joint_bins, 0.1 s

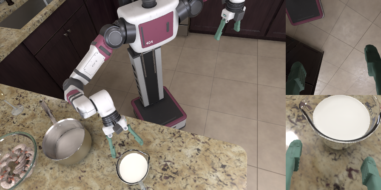R joints 21 64 102 -120 73 26, 514 -357 71, 67 4 -74, -9 -99 -14, 100. L joints 5 131 126 -53 72 -151, 271 287 173, 0 0 -100, 0 100 0, 100. Torso joints 727. Camera 788 -326 739, -57 16 -81, 43 89 -13

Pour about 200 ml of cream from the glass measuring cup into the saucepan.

129 126 130 121 130 126 255 128 128 128 128 128 128 255 128
